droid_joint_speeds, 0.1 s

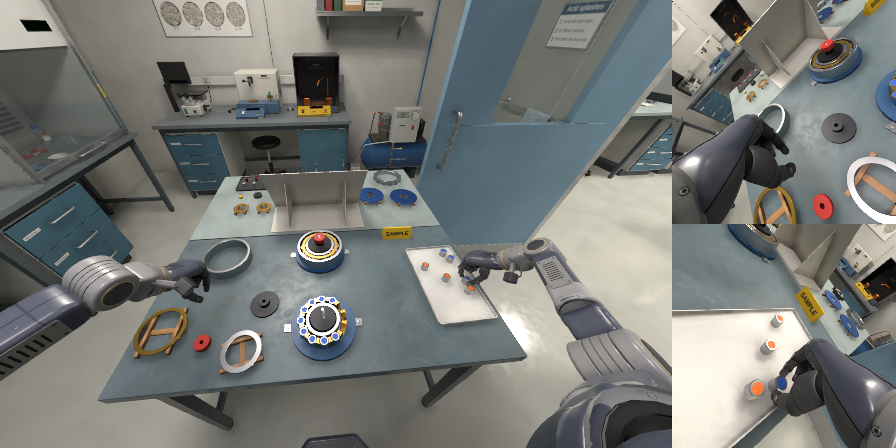R joints 60 64 -70 33 97 -66 -78, 548 -497 32, 0 0 -100, 80 61 0, 12, tips 15 27 124, 15 64 126, 7 43 74, -10 40 66, -22 39 60. L joints 83 83 -97 111 66 -51 25, 461 310 173, 0 0 -100, -99 17 0, 6, tips 15 -32 125, 16 -62 125, 6 -44 74, -10 -40 66, -22 -39 60. Torso joints 663. Base. Camera 118 -7 682, 75 -6 -66, -8 -100 0

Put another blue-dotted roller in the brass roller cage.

[0.00, 0.00, 0.00, 0.00, 0.00, 0.00, 0.00, 1.00, 0.003, 0.061, -0.015, 0.010, -0.048, -0.018, 0.001, 0.002, -0.024, 0.001, 0.000, -0.023, 0.009, -0.001, -0.018, 0.00, 0.00, 0.00, 0.00, 0.00, 0.00, 0.00, 0.94, 0.000, 0.000, 0.000, 0.000, 0.000, 0.000, 0.000, 0.000, 0.000, 0.000, 0.000, 0.000, 0.000, 0.000, 0.000, 0.000, 0.000, 0.000, 0.00]
